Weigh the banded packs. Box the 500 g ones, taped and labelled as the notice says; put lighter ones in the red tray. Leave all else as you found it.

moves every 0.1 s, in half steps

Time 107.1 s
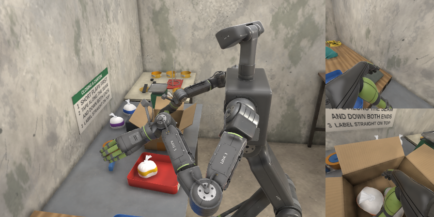C528 R486714607475588459445522580096t516475615i521616618m504617619r488617616l472614595e581661640 L446657465441567545569513571096t515512623i521394624m504394625r487393622l472396602e522658397

R502396511506524499500t502502502
R488396519507528500500e471480506
R487400530507530500500t499501500
R496406545507532500500t498501500
R509418554507530500500
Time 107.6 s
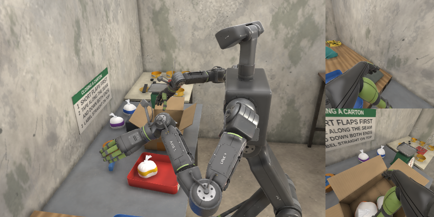C528 R484690614466590472466517593096t516477617i521616618m504617619r488617616l472614595e576655642 L445657465441567545569513571096t515512623i521394624m504394625r487393622l472396602e522658397

R521430558507522500500
R524444558504514501500
R524456555
R518472543
hold
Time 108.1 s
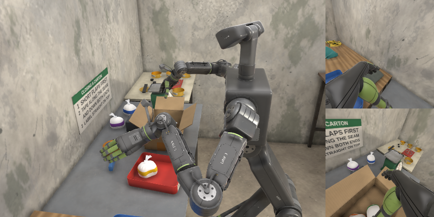C528 R489676630463590479477513596096t515478617i521616618m504617619r488617616l472614595e582646645 L446657465441567545569513571096t515512623i521394624m504394625r487393622l472396602e522658397

hold
hold
R501498498
hold
hold
R504496498
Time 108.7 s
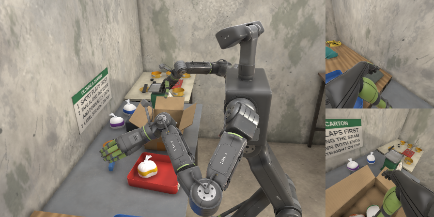C528 R489676630463590479477513596096t515478617i521616618m504617619r488617616l472614595e583645645 L446657465441567545569513571096t515512623i521394624m504394625r487393622l472396602e522658397

hold
hold
hold
B499498503
B498490512
B497479524
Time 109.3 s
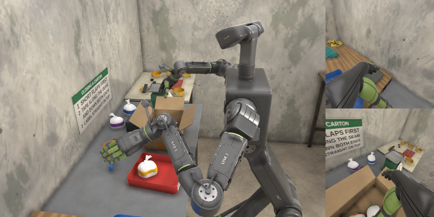C528 R488676629464591478476513596096t515478617i521616618m504617619r488617616l472614595e582645646 L447657463441567545568512572096t515512623i521394624m504394625r487393622l472396602e524658398

B495468537
B493458548
B492450557
B492445564
B492442568
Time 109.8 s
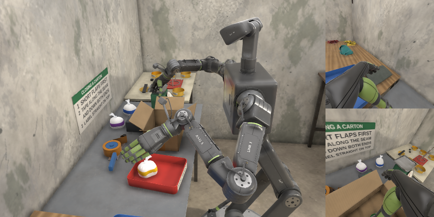C528 R476676632468590472458513590096t515478617i521616618m504617619r488617616l472614595e564645666 L466656462433567533554513583096t515512623i521394624m504394625r487393622l472396602e553659411

B492440570
B493441569
B493444565
B493449559
B493455551
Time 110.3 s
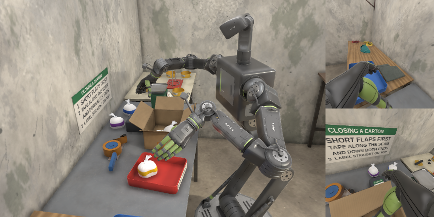C528 R457676632476590464437514577096t515478617i521616618m504617619r488617616l472614595e535646686 L490656465427567515531513594096t515512623i521394624m504394625r487393622l472396602e588658437

B494464542
B496475530
B498486518
hold
hold
